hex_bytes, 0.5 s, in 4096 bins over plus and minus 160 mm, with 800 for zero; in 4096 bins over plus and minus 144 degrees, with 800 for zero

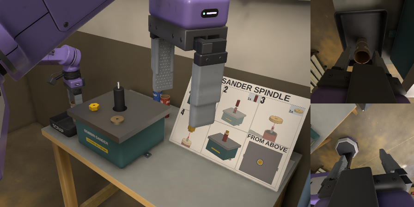R 32 147 307, 0 100 0, 39 0 -92, 94. L -335 529 1020, 0 100 0, 59 0 -80, 62. Base. Camera 624, 0 46 89, 100 -1 0

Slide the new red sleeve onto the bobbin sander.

800800800800800800000AD094F4587FE82F82856E800800800
